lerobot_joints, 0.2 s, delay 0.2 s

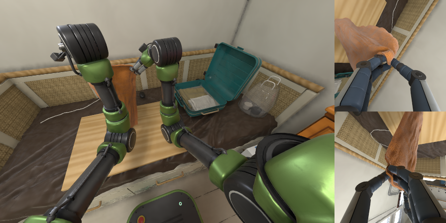R joints -13 53 122 -3 -102 -129, 640 -37 484, 53 59 -61, -84 46 -28, 0, tips 0 -6 145, 12 4 147, -12 6 147. L joints -24 60 118 -47 -94 -166, 642 128 539, 71 15 -69, 58 43 69, 0, tips 0 8 146, 12 -7 147, -12 -5 147. Torso joints 237. Base. Head -18 46. Camera 111 -25 722, 66 -21 -72, -31 -95 0
{"right_j1.pos": -12.6, "right_j2.pos": 53.4, "right_j3.pos": 122.2, "right_j4.pos": -3.0, "right_j5.pos": -102.0, "right_j6.pos": -129.1, "right_grip.pos": 0, "right_thumb_x.pos": 0.0, "right_thumb_y.pos": -5.7, "right_thumb_z.pos": 145.1, "right_index_x.pos": 11.5, "right_index_y.pos": 4.2, "right_index_z.pos": 146.5, "right_middle_x.pos": -11.5, "right_middle_y.pos": 6.0, "right_middle_z.pos": 147.1, "left_j1.pos": -23.5, "left_j2.pos": 60.3, "left_j3.pos": 118.2, "left_j4.pos": -46.5, "left_j5.pos": -93.6, "left_j6.pos": -166.5, "left_grip.pos": 0, "left_thumb_x.pos": 0.0, "left_thumb_y.pos": 8.4, "left_thumb_z.pos": 146.1, "left_index_x.pos": 11.5, "left_index_y.pos": -7.1, "left_index_z.pos": 147.4, "left_middle_x.pos": -11.5, "left_middle_y.pos": -5.0, "left_middle_z.pos": 146.7, "t1.pos": 236.8, "forward.pos": 0.0, "left.pos": 0.0, "turn_left.pos": 0.0, "pan.pos": -17.9, "tilt.pos": 46.0}

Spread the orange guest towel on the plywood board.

{"right_j1.pos": -20.1, "right_j2.pos": 60.9, "right_j3.pos": 120.1, "right_j4.pos": -25.5, "right_j5.pos": -104.3, "right_j6.pos": -136.0, "right_grip.pos": 0, "right_thumb_x.pos": 0.0, "right_thumb_y.pos": 22.9, "right_thumb_z.pos": 126.8, "right_index_x.pos": 11.5, "right_index_y.pos": -19.0, "right_index_z.pos": 133.7, "right_middle_x.pos": -11.5, "right_middle_y.pos": -18.0, "right_middle_z.pos": 133.3, "left_j1.pos": -23.3, "left_j2.pos": 60.4, "left_j3.pos": 118.4, "left_j4.pos": -46.3, "left_j5.pos": -93.6, "left_j6.pos": -166.9, "left_grip.pos": 0, "left_thumb_x.pos": 0.0, "left_thumb_y.pos": -22.8, "left_thumb_z.pos": 126.4, "left_index_x.pos": 11.5, "left_index_y.pos": 18.3, "left_index_z.pos": 133.4, "left_middle_x.pos": -11.5, "left_middle_y.pos": 18.0, "left_middle_z.pos": 133.7, "t1.pos": 236.8, "forward.pos": 0.0, "left.pos": 0.2, "turn_left.pos": 0.0, "pan.pos": -17.9, "tilt.pos": 46.0}
